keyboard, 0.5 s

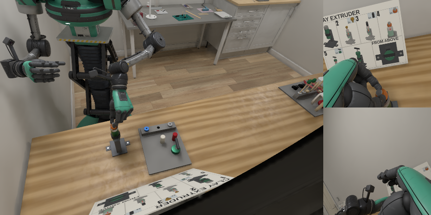R -364 385 559, 96 6 28, 28 -43 -86, 96, tips 15 -12 123, 21 106 124, 4 106 125, -13 107 122, -28 104 102. L -159 559 430, -31 90 -30, -56 8 82, 2, tips 15 -35 124, 16 -59 125, 7 -45 63, -10 -43 56, -22 -42 51. Camera 737, 5 73 69, 100 -7 0

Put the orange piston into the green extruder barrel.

L> a1 f5 k1 j1 x1
